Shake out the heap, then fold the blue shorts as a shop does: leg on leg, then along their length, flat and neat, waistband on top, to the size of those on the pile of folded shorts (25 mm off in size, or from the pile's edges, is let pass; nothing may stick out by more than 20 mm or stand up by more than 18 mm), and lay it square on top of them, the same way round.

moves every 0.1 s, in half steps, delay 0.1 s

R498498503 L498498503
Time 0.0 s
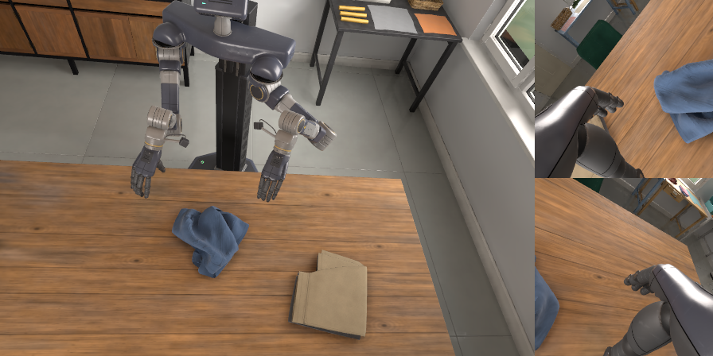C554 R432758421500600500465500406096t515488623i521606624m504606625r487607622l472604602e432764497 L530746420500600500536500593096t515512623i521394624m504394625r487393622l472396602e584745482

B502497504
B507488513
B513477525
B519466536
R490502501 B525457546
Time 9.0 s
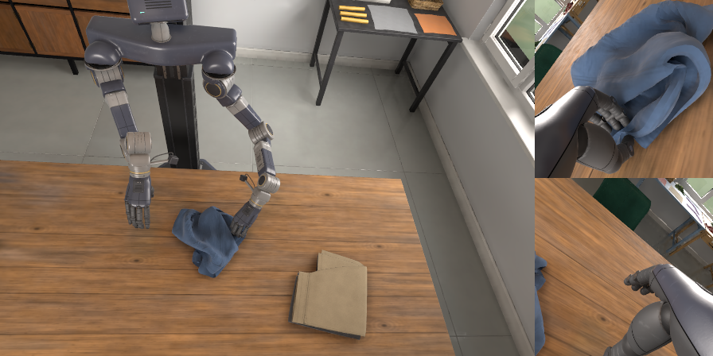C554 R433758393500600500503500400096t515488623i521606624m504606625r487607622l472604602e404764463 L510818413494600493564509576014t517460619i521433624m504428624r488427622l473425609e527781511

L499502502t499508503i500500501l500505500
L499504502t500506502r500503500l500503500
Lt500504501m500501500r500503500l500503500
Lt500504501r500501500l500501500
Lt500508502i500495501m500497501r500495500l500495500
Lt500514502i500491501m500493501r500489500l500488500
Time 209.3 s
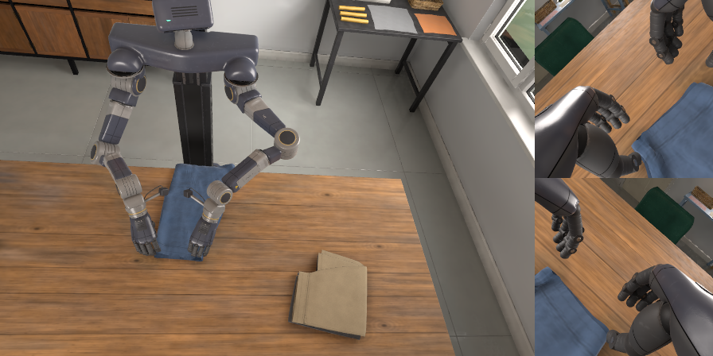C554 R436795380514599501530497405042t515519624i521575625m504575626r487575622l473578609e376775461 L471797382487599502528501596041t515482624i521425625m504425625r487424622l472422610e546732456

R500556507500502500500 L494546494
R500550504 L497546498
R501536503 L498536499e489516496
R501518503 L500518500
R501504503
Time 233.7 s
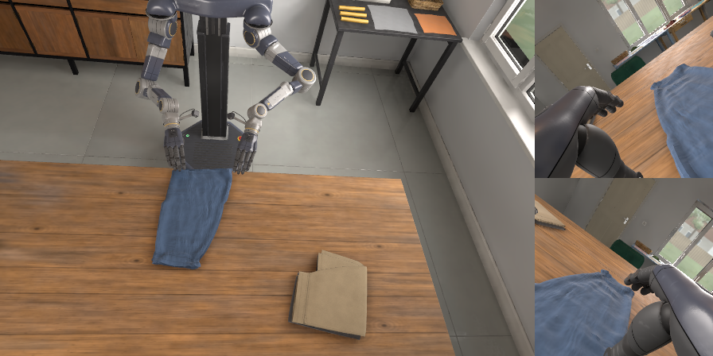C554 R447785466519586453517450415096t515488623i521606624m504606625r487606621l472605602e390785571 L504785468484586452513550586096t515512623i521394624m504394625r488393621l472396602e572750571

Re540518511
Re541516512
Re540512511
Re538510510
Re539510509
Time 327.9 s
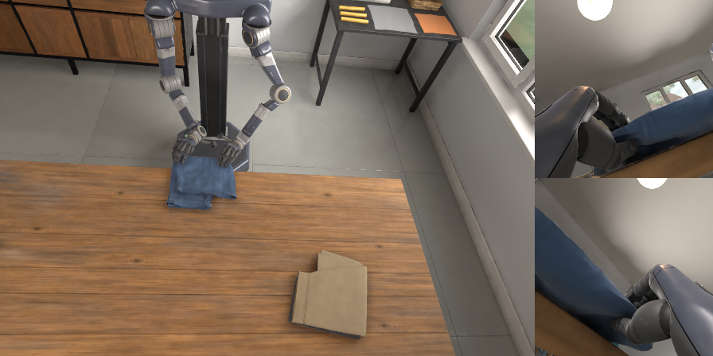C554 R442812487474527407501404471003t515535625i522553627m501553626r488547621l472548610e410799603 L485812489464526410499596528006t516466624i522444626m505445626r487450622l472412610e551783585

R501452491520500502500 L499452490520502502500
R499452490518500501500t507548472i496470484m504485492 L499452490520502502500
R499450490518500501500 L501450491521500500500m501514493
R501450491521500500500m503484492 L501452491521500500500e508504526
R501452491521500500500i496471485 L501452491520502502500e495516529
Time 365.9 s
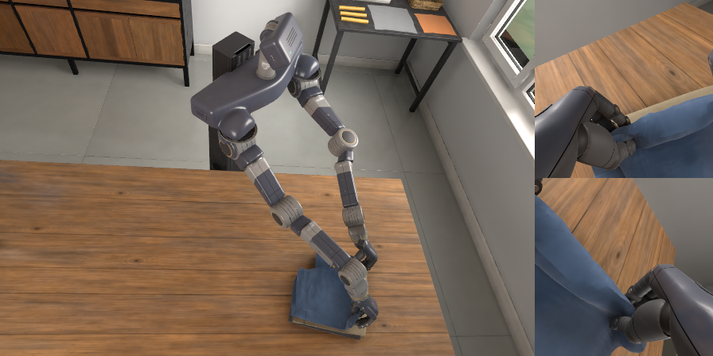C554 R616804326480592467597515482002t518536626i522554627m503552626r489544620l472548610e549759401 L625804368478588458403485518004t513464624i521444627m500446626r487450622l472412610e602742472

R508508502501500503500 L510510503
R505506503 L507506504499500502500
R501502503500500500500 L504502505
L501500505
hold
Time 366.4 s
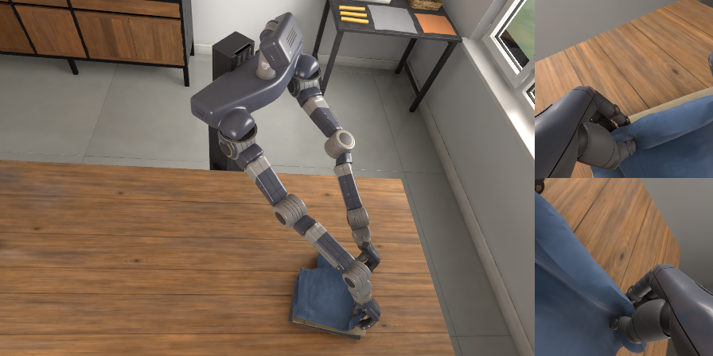C554 R618806325478592468597517482002t518536626i522554627m503552626r489544620l472548610e551754399 L627806367476588458403482518004t514464624i521444627m500446626r487450622l472412610e600743471

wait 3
R500498504t503544476i497473487m502488493r500501500l500502500 L500498504501498498500t507460479i498525488m504513493r501504498l501501500
R500498504499500497500t500525489i499488494m502498496r499509501l499509501 L500498504500498496500t504478491i499512495m504503497r500496499l501509501
R500498504499500495500t498501497i500507499m501510499r499518502l499516501 L500498504499500495500t502500499i500495499m503492499r500489500l502515500
R501500505500500493500t497491499i499511499m501513499r499521502l500514500 L501498505498500492500t501508500i500489499m501489499r500488500l501513500
R504498505498500492500t497489500i498514499m501512500r500515501l501509499 L504496505498500492500t501510500i499491498m501490498r500490500
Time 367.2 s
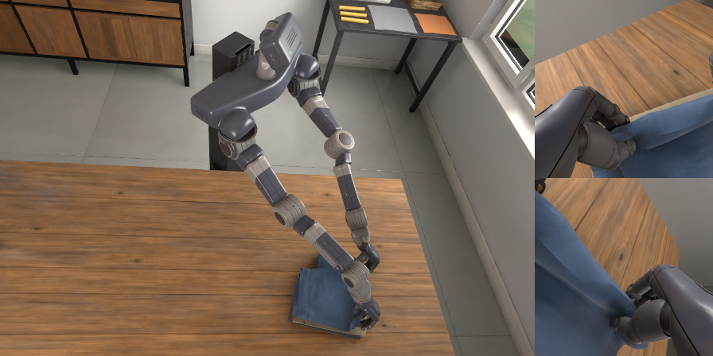C554 R619806325479592468597515482005t518537625i522557627m503557626r488552621l471556610e550755400 L627806367478588458403485518007t514464624i522441627m503442626r487446621l472421611e600743471

R504496505496500491500t498488500i499510498m501508500l501506499 L502496504498500492500t500509500i499493498m501492499r500493500l500503500
R502498504497498489500t499495500i500503499m501502500l501505499 L501498503499500490500t500506500i500498499m501498500r500495500l500504499
R502496504499498490500t500498500i500501500m500501500r500503500l500506500 L498498503499500490500t500505500i500496500m500496500r500493500l500499499
R501496503499500490500t500491500i500508501m500509500r500511500l500512500 L501496503497500489500t500510501i500490501m500490501r500488500l500490499
R502496504499500490500t500490500i500510500m500511500r500512500l500511500 L504496505497500489500r500488500
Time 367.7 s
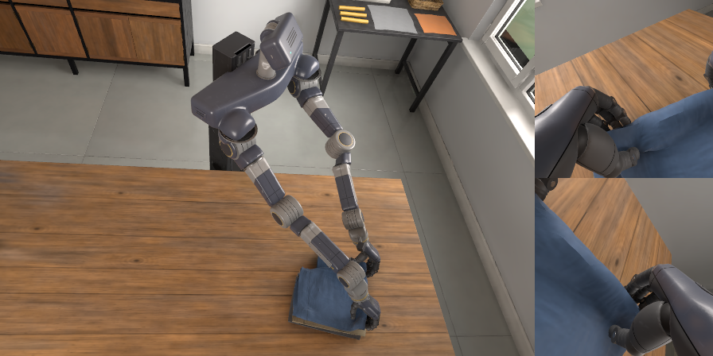C554 R620806325488593466598507483028t515525624i521569625m504568625r488567622l472569609e549760402 L629806367486589457402493518029t515476624i521431625m504432625r487433622l473430609e601744472

R505498503498500492500i500508500l500509500 L504496505497500489500t500507500
R505496503496500491500 L505496503496500491500l500498500
R505496503497500489500 L505494503496500491500
R506496501499500490500 L505494503499500490500
R506494501499500490500 L508496502499500490500
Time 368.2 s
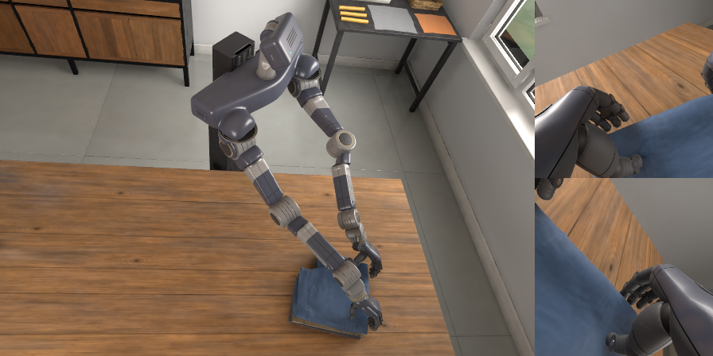C554 R622806325497593464598497483048t515515624i521578625m504579625r488579622l472581609e548764404 L631806367495589454402504518047t515485624i521422625m504422626r487421622l473419609e602744472

R503494502499500490500 L508496502496500491500
R506494501497500489500 L507496504496500491500
R506494501497500489500 L507494504496500491500
R506494501499500490500 L505496503497500489500
R506496501499500490500 L505496503497500489500
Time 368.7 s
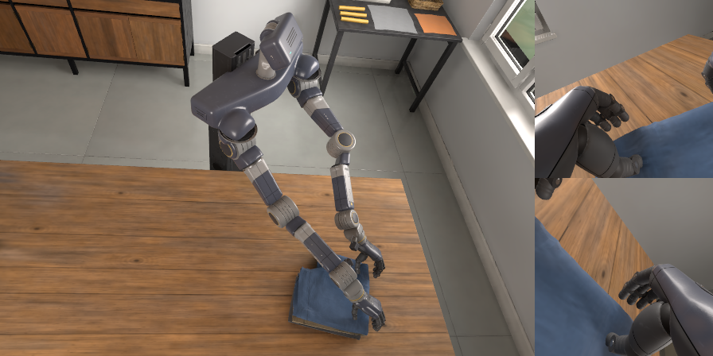C554 R625805325506593463598487483048t515515624i521578625m504579625r488579622l472581609e547766405 L633805366503588452402513518048t515485624i521422625m504422626r487421622l473419609e602744473

R506496501499500490500 L505496503496500491500
R506496501498502492500 L507496504498500492500
R507494504496500491500 L507496504499500490500
R507494504497500489500 L508496502497500489500
R508496502499500490500 L508496502496500491500
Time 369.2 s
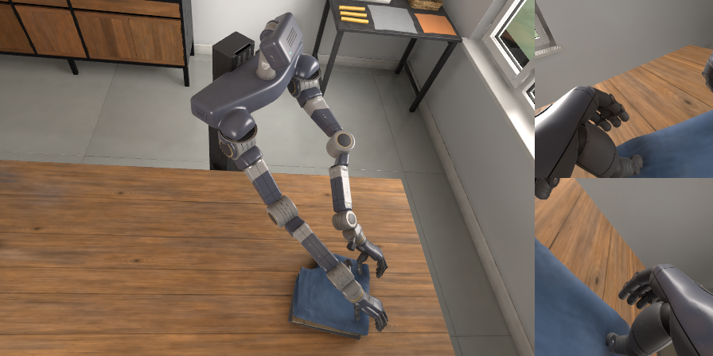C554 R627804324514591461596478483048t515515624i521578625m504579625r488579622l472581609e546768407 L636804366511586450404522517048t515485624i521422625m504422626r487421622l473419609e601745472

R509496501499500490500 L505496503496500491500
R509496501499500490500 L508496502496500491500
R508496502497500489500 L508496502496500491500
R511496502497500489500 L511496502497500489500
R511496502499500490500 L511496502497502489500
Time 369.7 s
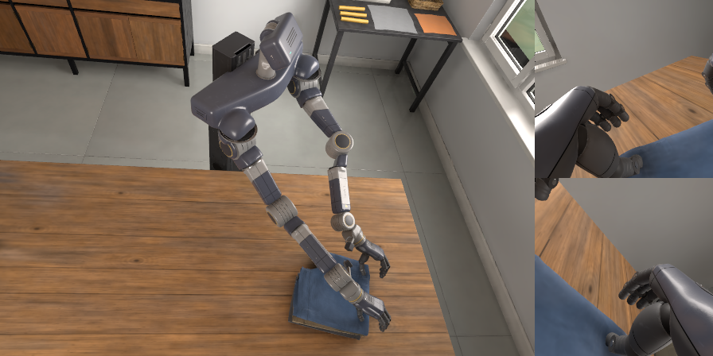C554 R630804324523589460593469483048t515515624i521578625m504579625r488579622l472581609e546769407 L638804366519583447406531516048t515485624i521422625m504422626r487421622l473419609e600746472

R511494502499500490500 L510496503496502491500
R511494502498500492500 L510496506496500491500
R508494502498500492500 L507496504498500492500e490498494
R505492503498500492500 L504492505499500495500
R502490504 L502486504499500495500
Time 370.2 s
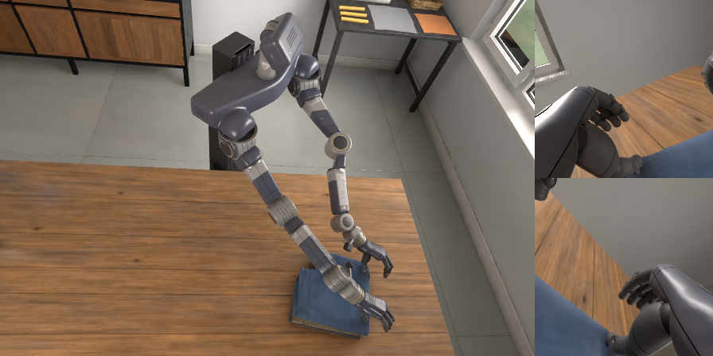C554 R633803323530586458590460484049t515515624i521578625m504579625r488579622l472581609e546769408 L641803365526580445410540516048t515485624i521422625m504422626r487421622l473419609e599746471

R502484504499500497500 L503486506
R502480504499500497500 L503482506499500497500
R501478503499500497500 L503478506499500497500
R501478503498500496500 L500478504499500497500
R501480503 L500480504499500497500
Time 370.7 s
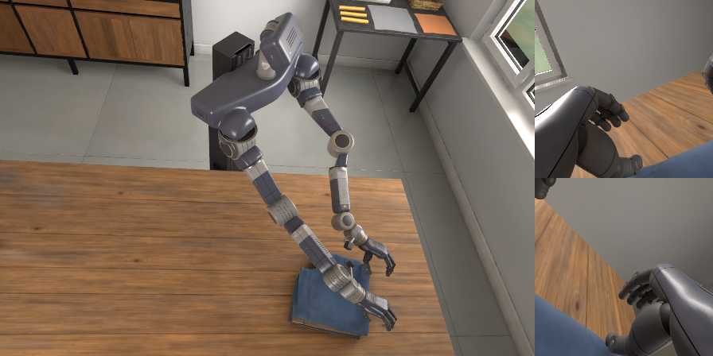C554 R634799323533584458589457484049t515515624i521578625m504579625r488579622l472581609e547769408 L643799366528578445411543516048t515485624i521422625m504422626r487421622l473419609e601744472

R500484504499500497500 L500484504499500497500
R498484503 L500488504499500497500
R498492503 L500492504
hold
hold
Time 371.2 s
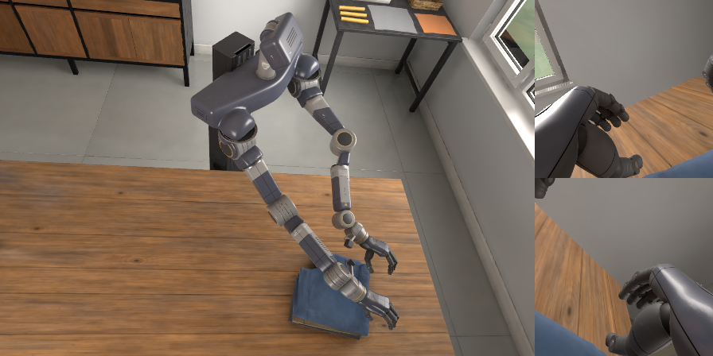C554 R635796323535583457588455484049t515515624i521578625m504579625r488579622l472581609e547770408 L643796366530577444412545516048t515485624i521422625m504422626r487421622l473419609e603742473

hold
R493488500502498501500t500494500i500506500m500506500r500506500l501504500 L493490508502502501500t500506500i500494500m500494500r500494500l500496500
R483478497503496502500 L489480515502504504500
R472468496506494506500l501504500 L485468522504506505500
R465462496507492508500l500503500 L480464527508510507500l500497500
R458454492508490509500e500476477 L474460533508512509500e547460534
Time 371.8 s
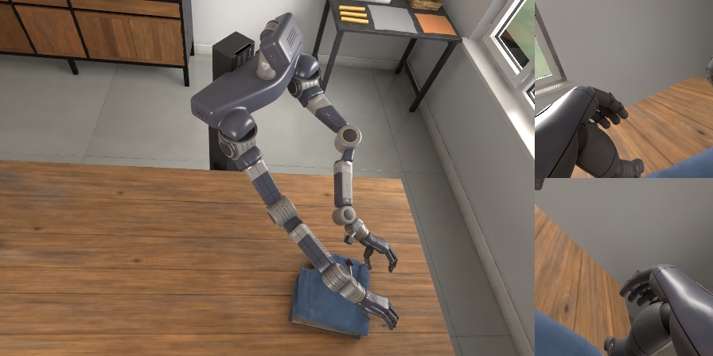C554 R631792322534585461589458486059t514510624i521584625m504584625r488584622l473585609e546769407 L641792368527579445412543519058t515490624i521416625m504417626r487416622l472415609e609739476

R454454492511490509500 L470458536508512509500
R452456491509490508500 L470460536508512509500
R451464493508488509500 L468466535510512510500
R448470493508490509500 L467474537511512509500
R447476495508490509500 L467480537510514506500e524474530
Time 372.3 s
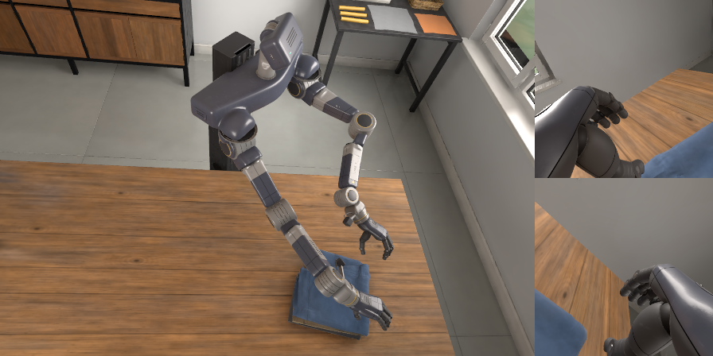C554 R619782320530591471594466492060t514509624i521584625m504584625r488585622l473587609e544763400 L632782377514585450411533532059t515491624i521416625m504416626r487415621l472413609e620729486

R446480497508490507500 L467482537510514503500e520470525
R446480497506492506500 L466484538510512503500
R444480498506492506500 L466484538510512503500
R443484499508492507500 L465486537511512502500
R443484499506492506500 L465486537511512502500
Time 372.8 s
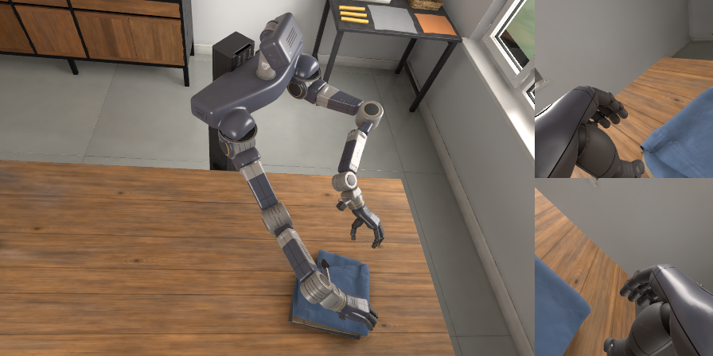C554 R604776318526594480596473498060t514509624i521584625m504584625r488585622l473587609e540760394 L623778387505590457415527546059t515491624i521416625m504416626r487415621l472413609e626723494

R441484498506492506500 L465488537510514503500e510476519
R438486499506492506500 L464488539510512503500
R439488502505492507500 L461488540510512503500
R438488504507492508500 L461490540510512503500
R436488503508492507500 L461492540510514503500e506482517
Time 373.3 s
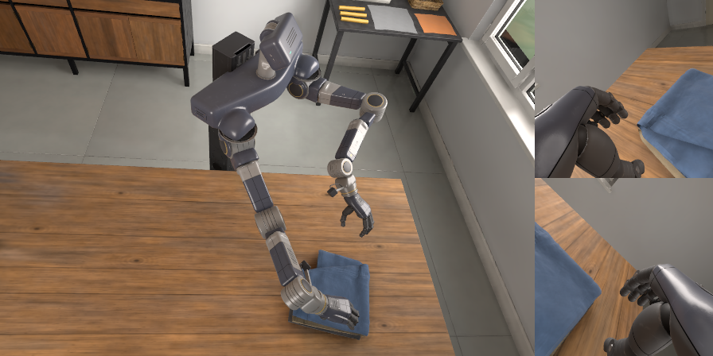C554 R587773318522597487598479504060t514509624i521584625m504584625r488585622l473587609e534758389 L613775398499594466421520557059t515491624i521416625m504416626r487415621l472413609e629717499

R434490503506494506500 L461494540512514503500
R435494504506494506500 L461494540512512503500
R440496505506492506500 L465494537510510503500
R444494505506492506500 L467496534508510502500e503488511
R456496505504494505500 L475498527506508501500e502488508
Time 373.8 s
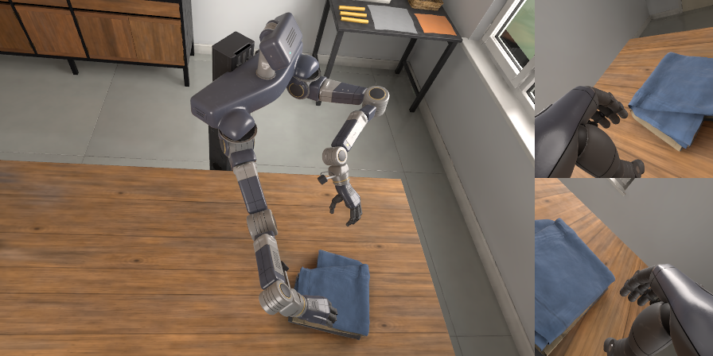C554 R570771318517598494598484509060t514509624i521584625m504584625r488585622l473587609e527755384 L602774408493597476428512568059t515491624i521416625m504416626r487415621l472413609e630713503

R469496505 L482498520503506502500
R484498504 L489498512502504501500
L497500505
hold
hold
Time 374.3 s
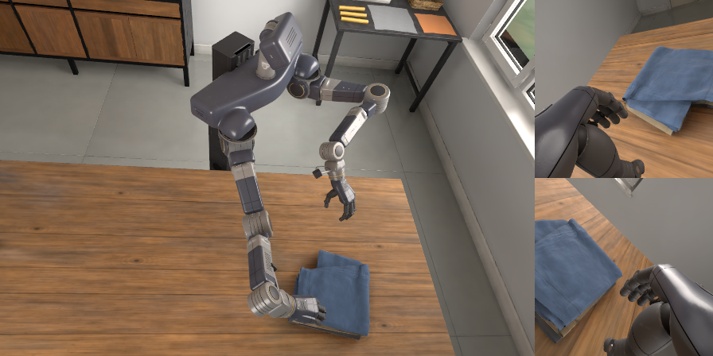C554 R562771319515599496598485512060t514509624i521584625m504584625r488585622l473587609e524755383 L598773412491597479431509572059t515491624i521416625m504416626r487415621l472413609e631711505

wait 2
Rt505502501i500504500
Rt529517500i501516498m500512502r500504500
Rt551541488i503535491m500536498r499515500l497507497
Rt551563469i505546481m500551491r497536493l493518492
Rt523573455i505542475m501549482r495552479l490527485
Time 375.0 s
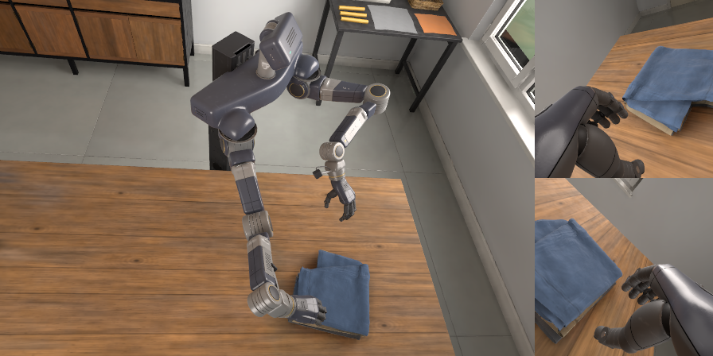C554 R562771319515599496598485512061t542523625i522600624m504598627r487590622l472588609e524755383 L598773412491597479431509572059t515491624i521416625m504416626r487415621l472413609e631711505

Rt494560459i503524481m501530483r496542478l491526482
Rt484535476i501511489m500514489l494519483
Rt490513490i501505495m500509491r499508492l497510489
Rt492504499m500507493r500504496
R502500504t495502500
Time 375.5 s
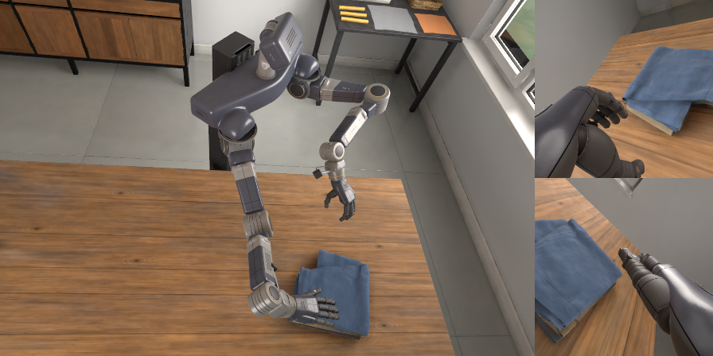C554 R562771319515599496598485512029t560602575i526643598m504648607r483643600l461621587e524755383 L598773412491597479431509572059t515491624i521416625m504416626r487415621l472413609e631711505

R510506503500502500500r500501499
R517512503501504498500
R525518505500508496500t500501499
R531522506501510494500
R533526507501510494500
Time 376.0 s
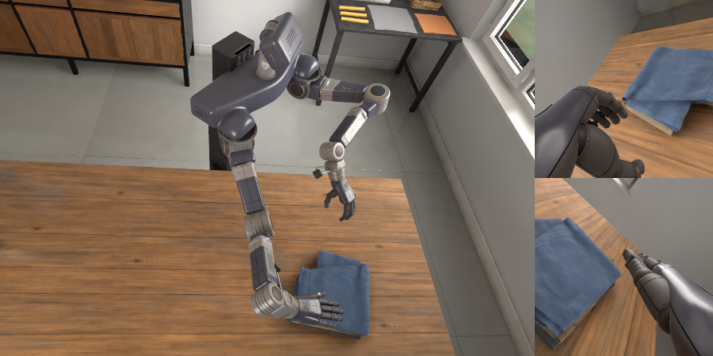C554 R566774319516599496598484508030t555604575i527644597m504653602r483645597l460623585e525757384 L598773412491597479431509572059t515491624i521416625m504416626r487415621l472413609e631711505

R535528507500510493500
R535530507500510493500t501499500
R534530508500510496500
R533528510500510496500t499500500
R535528511500510493500
